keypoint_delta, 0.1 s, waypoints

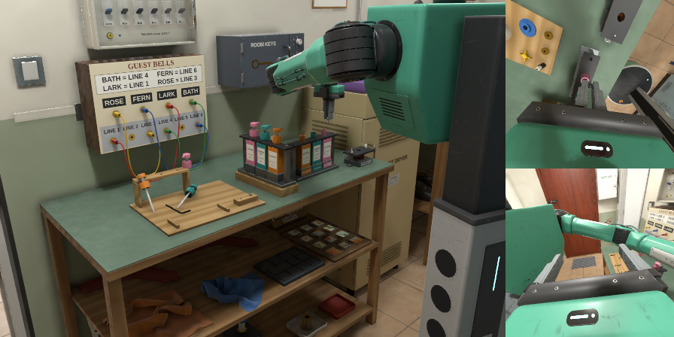R 434 76 1444, -80 7 -60, -60 -4 80, 110. L 288 376 1713, 1 100 -2, 75 -2 -66, 9. Base. Camera 594, -1 32 95, 100 2 0

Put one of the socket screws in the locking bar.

R501500500500500499500500499 L520525524494500509506500495 B500500500
